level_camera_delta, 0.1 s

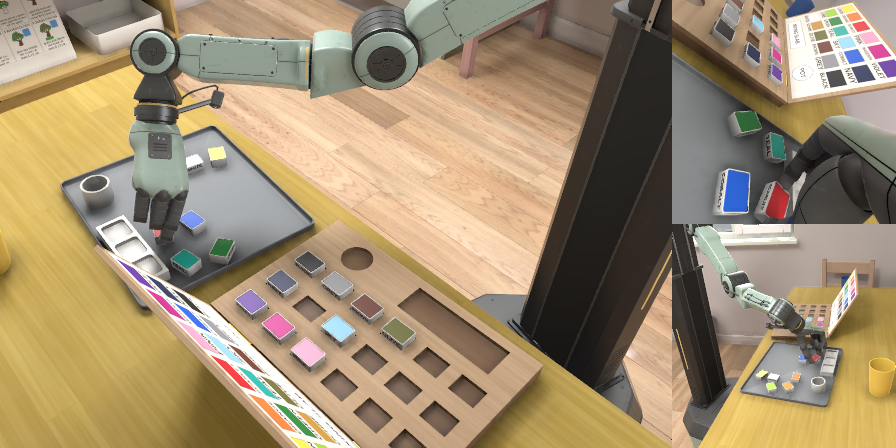R -276 703 748, -26 96 -7, 27 0 -96, 20, tips 19 28 149, 20 82 150, 8 52 86, -13 49 76. Base. Camera 1607, 0 68 73, 100 0 0

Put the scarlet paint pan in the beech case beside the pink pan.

R514478486500496500485t500507499i501493499m500500497r500500497
